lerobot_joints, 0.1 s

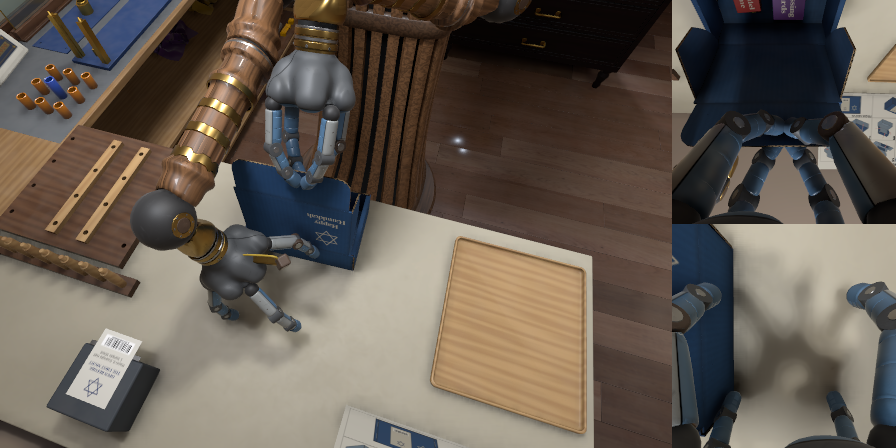R joints -36 33 49 55 -5 -88 35, 682 -23 854, -12 33 -94, 74 -60 -31, 180, tips 0 -100 179, 100 0 179, 0 100 179, -100 0 179. L joints -73 -5 35 122 -20 -91 -8, 564 22 1073, 58 4 -82, -62 67 -41, 6, tips 0 12 177, 13 1 177, -2 -14 178, -14 -2 178. Torso joints 618. Base. Camera 879 185 1555, -45 -16 -88, -31 95 -2
{"right_j1.pos": -35.6, "right_j2.pos": 32.8, "right_j3.pos": 48.5, "right_j4.pos": 55.1, "right_j5.pos": -5.4, "right_j6.pos": -87.9, "right_j7.pos": 35.3, "right_grip.pos": 92, "right_thumb_x.pos": 0.0, "right_thumb_y.pos": -100.4, "right_thumb_z.pos": 179.2, "right_index_x.pos": 100.0, "right_index_y.pos": 0.0, "right_index_z.pos": 178.9, "right_middle_x.pos": 0.1, "right_middle_y.pos": 99.6, "right_middle_z.pos": 179.2, "right_ring_x.pos": -99.8, "right_ring_y.pos": -0.1, "right_ring_z.pos": 178.6, "left_j1.pos": -73.3, "left_j2.pos": -5.3, "left_j3.pos": 35.1, "left_j4.pos": 122.5, "left_j5.pos": -20.3, "left_j6.pos": -90.7, "left_j7.pos": -8.0, "left_grip.pos": 3, "left_thumb_x.pos": 0.0, "left_thumb_y.pos": 12.0, "left_thumb_z.pos": 176.9, "left_index_x.pos": 13.0, "left_index_y.pos": 1.5, "left_index_z.pos": 176.5, "left_middle_x.pos": -1.7, "left_middle_y.pos": -13.8, "left_middle_z.pos": 177.5, "left_ring_x.pos": -14.1, "left_ring_y.pos": -1.5, "left_ring_z.pos": 177.6, "t1.pos": 617.7, "forward.pos": 0.0, "left.pos": 0.0, "turn_left.pos": 0.0}

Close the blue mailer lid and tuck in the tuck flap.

{"right_j1.pos": -35.5, "right_j2.pos": 32.9, "right_j3.pos": 48.5, "right_j4.pos": 54.9, "right_j5.pos": -5.5, "right_j6.pos": -87.8, "right_j7.pos": 35.3, "right_grip.pos": 92, "right_thumb_x.pos": 0.0, "right_thumb_y.pos": -100.3, "right_thumb_z.pos": 179.3, "right_index_x.pos": 100.0, "right_index_y.pos": 0.0, "right_index_z.pos": 179.4, "right_middle_x.pos": 0.1, "right_middle_y.pos": 100.0, "right_middle_z.pos": 179.1, "right_ring_x.pos": -99.9, "right_ring_y.pos": -0.1, "right_ring_z.pos": 179.3, "left_j1.pos": -75.7, "left_j2.pos": -12.2, "left_j3.pos": 30.5, "left_j4.pos": 122.6, "left_j5.pos": -27.3, "left_j6.pos": -81.7, "left_j7.pos": 2.0, "left_grip.pos": 0, "left_thumb_x.pos": 0.0, "left_thumb_y.pos": 5.1, "left_thumb_z.pos": 173.0, "left_index_x.pos": 0.4, "left_index_y.pos": -0.3, "left_index_z.pos": 169.1, "left_middle_x.pos": 0.2, "left_middle_y.pos": -0.3, "left_middle_z.pos": 168.8, "left_ring_x.pos": -0.7, "left_ring_y.pos": 0.5, "left_ring_z.pos": 168.8, "t1.pos": 617.5, "forward.pos": 0.0, "left.pos": 0.0, "turn_left.pos": 0.0}
